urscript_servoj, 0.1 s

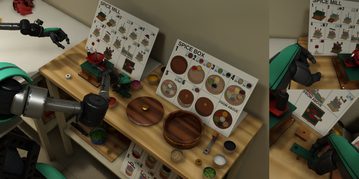R joints 58 41 -84 80 37 -45 59, 570 -181 24, 0 5 -100, 100 0 0, 20, tips 15 29 124, 23 64 125, 7 64 125, -10 40 62, -21 40 56. L joints 43 61 -64 96 58 -22 67, 550 198 127, 16 -66 -73, -98 -22 -2, 15, tips 15 -26 124, 15 -69 125, 7 -43 74, -10 -41 66, -21 -39 59. Torso joints 414. Base. Camera -250 -994 1231, 52 45 -72, 66 -75 0
servoj([1.0197, 0.7113, -1.4670, 1.3935, 0.6480, -0.7798, 1.0382]) # right
rq_move(203) # right
set_thumb([0.015, 0.029, 0.124]) # right
set_index([0.023, 0.064, 0.125]) # right
set_middle([0.007, 0.064, 0.125]) # right
set_ring([-0.010, 0.040, 0.062]) # right
set_little([-0.021, 0.040, 0.056]) # right
servoj([0.7569, 1.0613, -1.1170, 1.6770, 1.0066, -0.3806, 1.1663]) # left
rq_move(214) # left
set_thumb([0.015, -0.026, 0.124]) # left
set_index([0.015, -0.069, 0.125]) # left
set_middle([0.007, -0.043, 0.074]) # left
set_ring([-0.010, -0.041, 0.066]) # left
set_little([-0.021, -0.039, 0.059]) # left
set_torso([0.414])
set_base([0.000, 0.000, 0.0000])

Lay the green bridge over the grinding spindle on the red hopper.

servoj([1.0378, 0.7328, -1.4550, 1.4351, 0.6666, -0.8123, 1.0284]) # right
rq_move(241) # right
set_thumb([0.016, 0.040, 0.121]) # right
set_index([0.023, 0.059, 0.124]) # right
set_middle([0.006, 0.058, 0.123]) # right
set_ring([-0.010, 0.040, 0.059]) # right
set_little([-0.021, 0.040, 0.054]) # right
servoj([0.7563, 1.0622, -1.1167, 1.6781, 1.0059, -0.3802, 1.1670]) # left
rq_move(215) # left
set_thumb([0.015, -0.025, 0.124]) # left
set_index([0.015, -0.068, 0.125]) # left
set_ring([-0.010, -0.041, 0.065]) # left
set_base([0.000, 0.000, 0.0001])
